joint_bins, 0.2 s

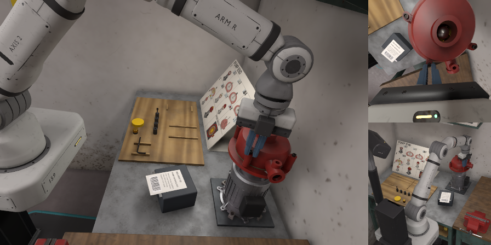R joints 2 36 78 0 67 -79, 679 -22 292, 0 0 -100, 97 -22 0, 8. Torso joints 476. Base. Camera 507 -429 637, 1 82 -58, 99 7 11

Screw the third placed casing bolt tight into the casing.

128 126 131 128 127 210 0 128 128 128 128
